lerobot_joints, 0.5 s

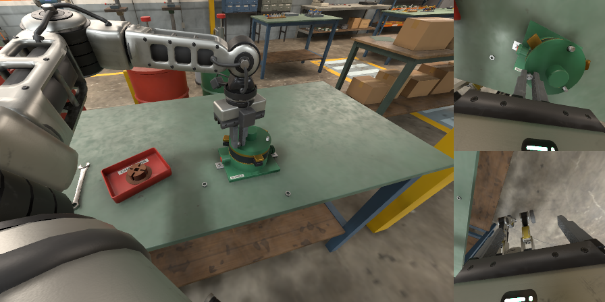R joints 118 58 -95 122 -67 98 -115, 342 -215 1067, 0 0 -100, 0 -100 0, 110. L joints 106 52 -106 107 -82 83 112, 432 229 959, 1 0 -100, 86 -50 1, 12. Torso joints 392. Base. Head 34 43. Camera 109 46 1270, 61 41 -68, 56 -83 0
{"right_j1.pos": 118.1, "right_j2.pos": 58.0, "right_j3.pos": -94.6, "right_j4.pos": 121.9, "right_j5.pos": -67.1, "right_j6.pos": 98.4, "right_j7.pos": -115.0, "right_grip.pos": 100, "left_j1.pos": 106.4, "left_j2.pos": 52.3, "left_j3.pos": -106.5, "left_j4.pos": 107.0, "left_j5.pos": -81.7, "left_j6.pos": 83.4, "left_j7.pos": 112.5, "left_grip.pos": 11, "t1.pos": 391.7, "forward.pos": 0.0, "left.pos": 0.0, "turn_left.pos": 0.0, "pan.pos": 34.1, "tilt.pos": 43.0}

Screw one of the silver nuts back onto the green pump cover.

{"right_j1.pos": 118.0, "right_j2.pos": 58.1, "right_j3.pos": -94.7, "right_j4.pos": 122.1, "right_j5.pos": -67.2, "right_j6.pos": 98.3, "right_j7.pos": -115.0, "right_grip.pos": 100, "left_j1.pos": 104.3, "left_j2.pos": 52.6, "left_j3.pos": -104.0, "left_j4.pos": 107.1, "left_j5.pos": -82.6, "left_j6.pos": 84.8, "left_j7.pos": 48.5, "left_grip.pos": 0, "t1.pos": 392.9, "forward.pos": -0.1, "left.pos": 0.0, "turn_left.pos": 0.0, "pan.pos": 34.0, "tilt.pos": 43.0}
